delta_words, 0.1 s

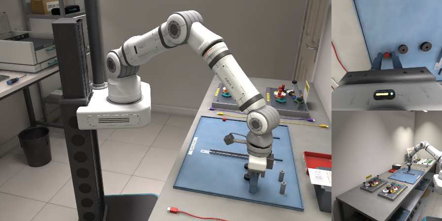R 265 594 737, -1 100 0, 28 0 96, 28. Base. Camera 615, 0 42 91, 100 0 0

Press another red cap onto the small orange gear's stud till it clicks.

R right 0 B500500500
